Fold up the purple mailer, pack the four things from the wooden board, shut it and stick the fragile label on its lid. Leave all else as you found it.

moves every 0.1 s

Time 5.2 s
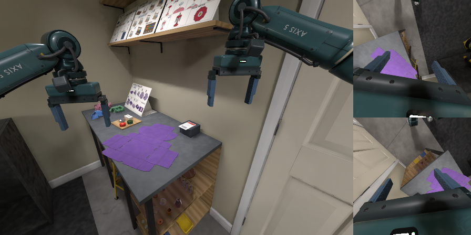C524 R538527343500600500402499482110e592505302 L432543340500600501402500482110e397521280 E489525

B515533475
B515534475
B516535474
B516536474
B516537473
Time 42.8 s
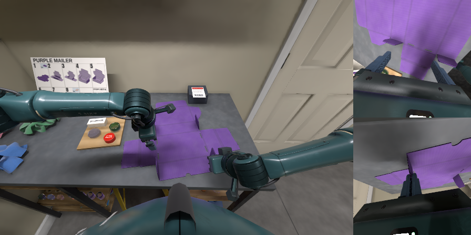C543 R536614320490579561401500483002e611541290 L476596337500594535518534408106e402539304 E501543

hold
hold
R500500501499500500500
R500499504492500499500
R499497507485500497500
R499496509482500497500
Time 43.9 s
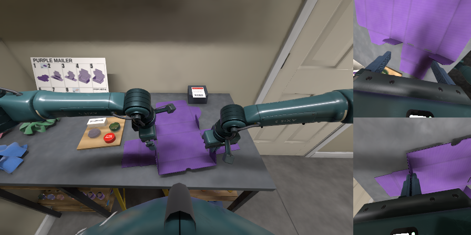C543 R535611328497599515401500483002e604529297 L476596337500594535518534408106e402539304 E501543

R498501509480501497500
R499502509480501496500
R499503509481500496500
R499504509481500496500
R499505509481501497500
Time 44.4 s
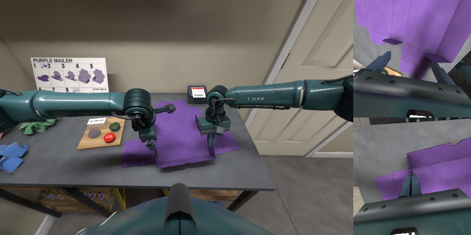C543 R534611333504598478401500483002e592531304 L476596337500594535518534408106e402539304 E501543

R499506508483501497500
R499505505490500498500
hold
hold
R500506504
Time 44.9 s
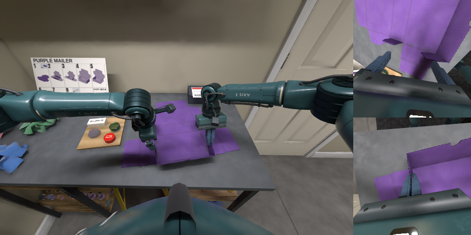C543 R533612335506594466401500483002e585535308 L476596337500594535518534408106e402539304 E501543

R499509509
R499511511
R500513511 L500502501
R500514511 L500508501
R500515510 L500513501e499502500
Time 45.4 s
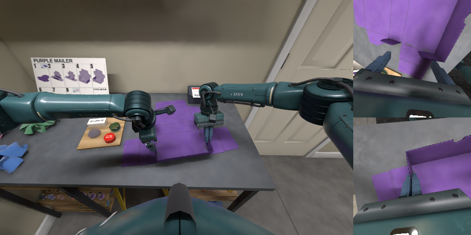C543 R532614340506593464401499483003e580537309 L476598337501594535518534408106e402539304 E501543

R500513507 L500513502
L500510502
L500509504
L499509506
L498510508
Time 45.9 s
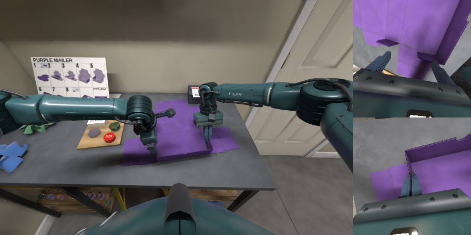C543 R532614342505594465401499483002e579538310 L476602338501594534517533407106e402540305 E501543

L497513509
L497515509
L497516509
hold
hold
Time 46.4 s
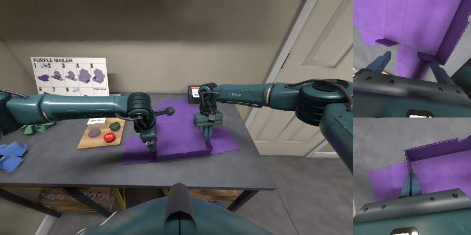C543 R532615342506594465401500483002e579538310 L476602340503595531517530406106e402541305 E501543

hold
R500501501500500500500
hold
R500501501
hold
R500501501500500500500
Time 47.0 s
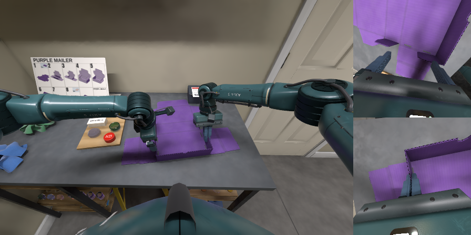C543 R532615342506593465401500483002e578538310 L476602340503595531517530406106e402541304 E501543

hold
hold
hold
R500501501500500500524
hold
hold
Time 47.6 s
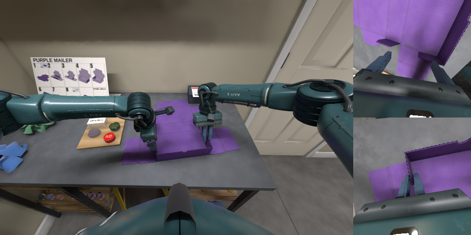C543 R532615342506593464401500483016e578538310 L476602341502595532517531407104e402541304 E501543

hold
R501501501501500500515
R500491506504500500500
R499475513508501501500
R497470524510501501500
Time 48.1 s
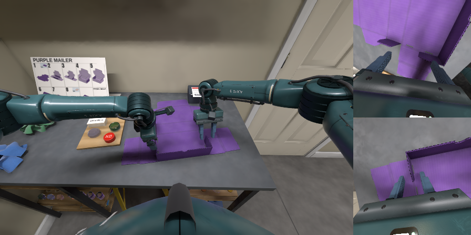C543 R532610344505595470401500483040e580535310 L476602341502594533518532407104e402541304 E501543

R495478534510500501500
R493489542509499502500
R492498547509500502500
R492503548510500502500
R492505549510500501500
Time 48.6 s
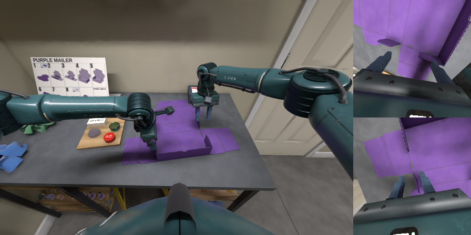C543 R528604366502599488401500483040e569534312 L476602341502594533518532407104e402541304 E501543

R494505536507500501500
R497503517
hold
R500501501501500500500
hold
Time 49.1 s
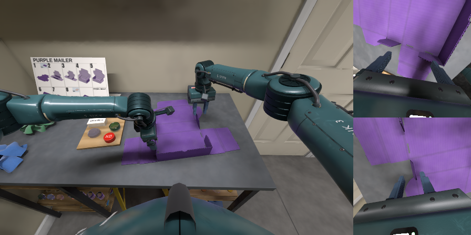C543 R527605375501600495401500483040e561537313 L476602342502594533518532407104e402541304 E501543

hold
hold
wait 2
R500502502
hold
R499502502
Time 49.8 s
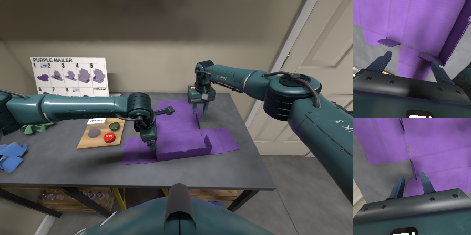C543 R527605376501600495401500483040e561537313 L476602342502594533518532407104e402541304 E501543

hold
hold
R502517502500501500500
R504531504500502500480
R504525504500502500500
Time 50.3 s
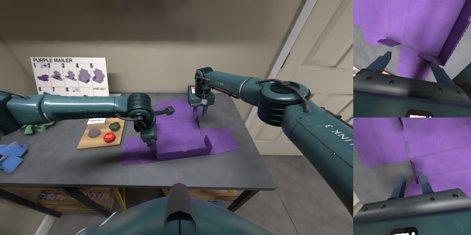C543 R528613377501600495401500485031e559541313 L476602341502594533518532407104e402541304 E501543

R503509503
R502501501
hold
hold
R500501502500500500480
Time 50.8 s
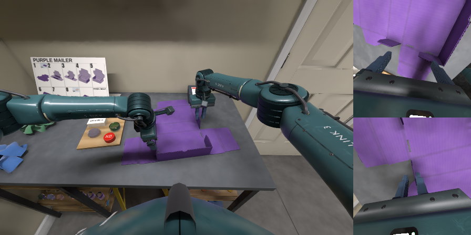C543 R528613377501600495401500486020e559542313 L476602342502594533518532407104e402541304 E501543

hold
hold
hold
hold
R503501501
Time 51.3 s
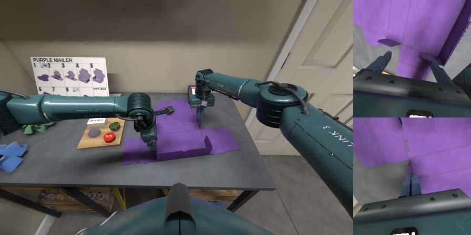C543 R528613377500600495401499486002e558542313 L476602342502594533518532407104e402541304 E501543

hold
R504499499505500499500
R504498497511500500500
R505498496514500501500e541481496
R505498495516500501500
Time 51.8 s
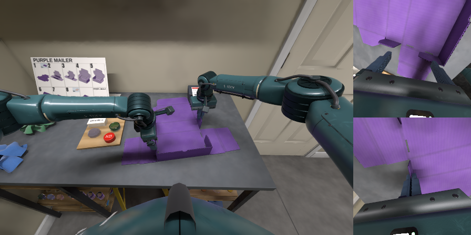C543 R528612375497599511401499486002e571537312 L476602342502594533518532407104e402541304 E501543

R505498493518500501500
R505499492519500501500
R505500492519500501500
R505502491519501501500
R505503490519501502500
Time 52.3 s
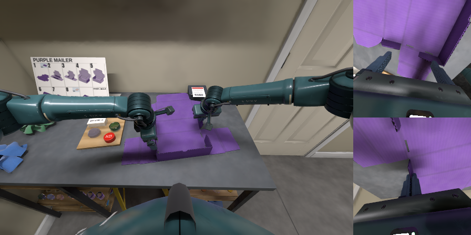C543 R528610370493589546401500486002e587529307 L476602342502594533518532407104e402541304 E501543

R506505490518500502500
R505506489517500501500
R505508489517501501500
R505509490515501501500
hold
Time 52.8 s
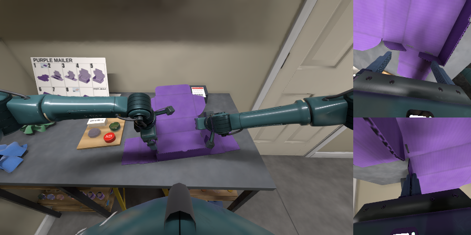C543 R529610366489569571401499485002e597536302 L476602342502594533518533407104e402541305 E501543

R504509497500501499500
hold
hold
R504512494
R505514490
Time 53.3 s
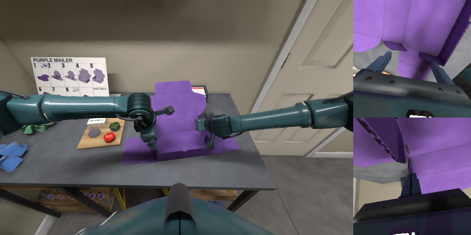C543 R529610365489566574401499486002e597537302 L476602342502594533518532407104e402541304 E501543

R505517487495501498500
R505519485492500498500
R505521484490500498500
R505522485488500497500 L499514501500500502506
R505523486485500497500 L500517506495502501500
